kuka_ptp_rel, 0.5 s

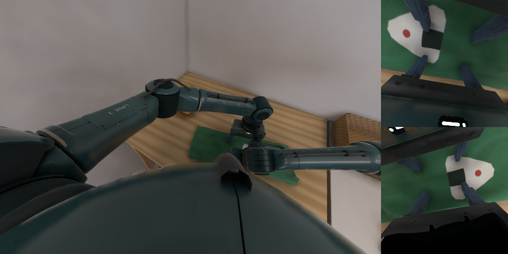R joints 76 38 -114 130 33 -80 107, 364 -123 783, 45 -2 -89, -4 -100 0, 80. L joints 75 -10 -98 63 80 -79 -107, 436 -124 782, -1 -1 -100, 3 100 -1, 80. Torso joints 356. Base. Head 14 53. Camera 101 18 1276, 59 15 -79, 25 -97 0

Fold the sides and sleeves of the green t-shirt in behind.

R: PTP_REL {A1 -0.60, A2 -0.05, A3 -0.23, A4 -1.07, A5 -0.61, A6 0.83, A7 -0.30}
L: PTP_REL {A1 -0.72, A2 -0.33, A3 -0.32, A4 -0.99, A5 -0.36, A6 0.55, A7 -0.49}
